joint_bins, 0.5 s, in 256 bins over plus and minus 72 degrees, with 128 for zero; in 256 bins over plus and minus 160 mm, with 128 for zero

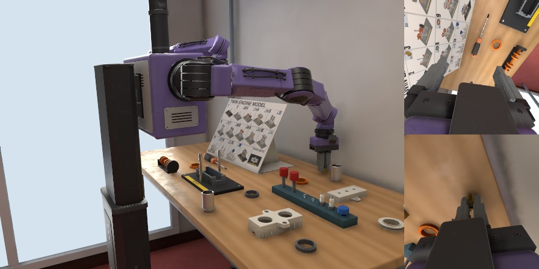R joints 87 17 63 54 -53 -79 -17, 627 -154 24, 0 0 -100, 96 -28 1, 12. L joints 128 60 73 128 -29 -112 19, 375 193 298, 0 0 -100, -99 -13 0, 94. Torso joints 791. Base. Camera -318 -1071 416, 42 89 -19, 90 -43 -4

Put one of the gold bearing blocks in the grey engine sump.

155 146 122 182 129 126 184 0 128 128 128 128 128 128 128 255 129 128 128 128
